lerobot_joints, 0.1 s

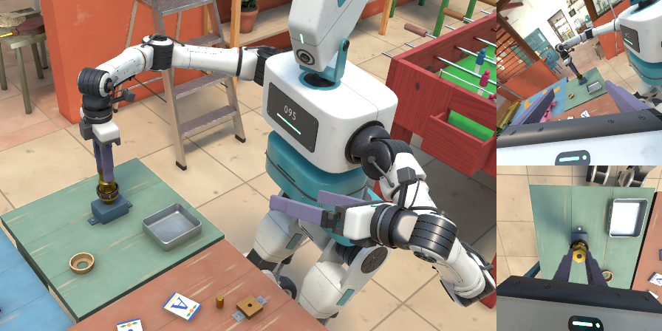R joints 97 31 -84 72 -87 101 39, 558 -202 140, 1 0 -100, -4 100 0, 30. L joints 20 72 28 99 -39 95 -62, 358 320 371, 25 -92 -32, -92 -12 -38, 128. Torso joints 298. Base. Camera 888 910 1051, -45 -65 -61, -85 53 6
{"right_j1.pos": 97.2, "right_j2.pos": 31.0, "right_j3.pos": -83.7, "right_j4.pos": 72.3, "right_j5.pos": -87.2, "right_j6.pos": 101.0, "right_j7.pos": 39.4, "right_grip.pos": 23, "left_j1.pos": 20.3, "left_j2.pos": 72.0, "left_j3.pos": 28.4, "left_j4.pos": 99.1, "left_j5.pos": -38.9, "left_j6.pos": 94.5, "left_j7.pos": -61.9, "left_grip.pos": 100, "t1.pos": 297.6, "forward.pos": 0.0, "left.pos": 0.0, "turn_left.pos": 0.0}

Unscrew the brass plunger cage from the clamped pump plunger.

{"right_j1.pos": 96.9, "right_j2.pos": 31.2, "right_j3.pos": -83.1, "right_j4.pos": 72.8, "right_j5.pos": -87.8, "right_j6.pos": 101.4, "right_j7.pos": 10.3, "right_grip.pos": 0, "left_j1.pos": 20.3, "left_j2.pos": 72.0, "left_j3.pos": 28.5, "left_j4.pos": 99.2, "left_j5.pos": -38.9, "left_j6.pos": 94.5, "left_j7.pos": -61.9, "left_grip.pos": 100, "t1.pos": 297.6, "forward.pos": -0.1, "left.pos": 0.0, "turn_left.pos": 0.0}
